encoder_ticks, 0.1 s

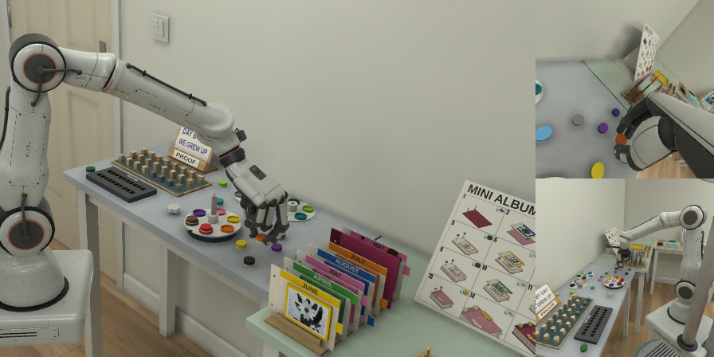R joints -14 2 116 -56 52 62, 601 44 866, 0 -1 -100, 81 -58 1, 20, tips 22 47 176, 34 88 178, 9 88 178, -14 57 87, -30 57 78. Torso joints 341. Base. Camera 333 -1245 1595, 19 90 -40, 98 -17 8
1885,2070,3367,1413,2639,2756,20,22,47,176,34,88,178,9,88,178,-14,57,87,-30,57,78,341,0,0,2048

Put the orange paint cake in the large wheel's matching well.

1836,2013,3409,1441,2633,2714,6,22,54,175,33,84,177,9,85,176,-14,58,83,-30,58,75,341,0,0,2048
